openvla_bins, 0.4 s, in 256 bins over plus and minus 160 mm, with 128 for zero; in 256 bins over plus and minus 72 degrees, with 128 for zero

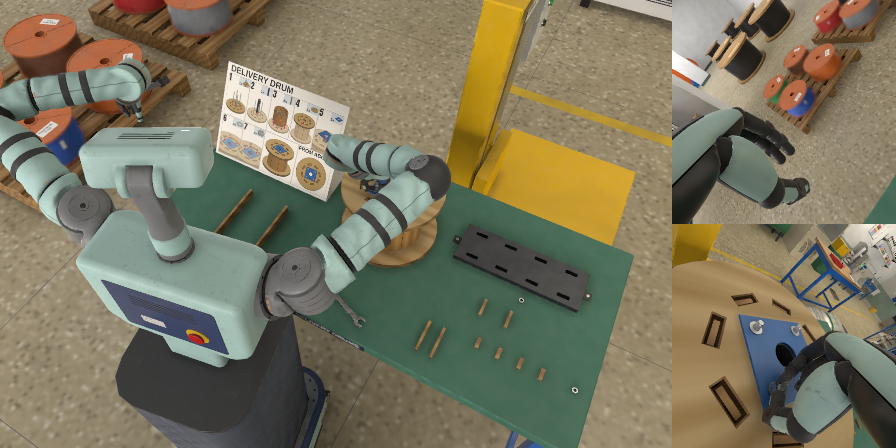R 110 -89 1396, 1 57 82, 99 -13 7, 3, tips 15 27 90, 15 49 91, 5 37 59. L -514 -278 1353, 2 57 82, 73 55 -40, 27, tips 13 -20 104, 18 -59 105, 3 -59 105. Base. Camera 1289, -1 -57 -82

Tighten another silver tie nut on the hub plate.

127 128 128 130 177 197 0 126 122 132 126 133 132 128 128 126 128 128 128 128 128 128 84 128 128 128 128 128 128 128 128 128 128 128 128
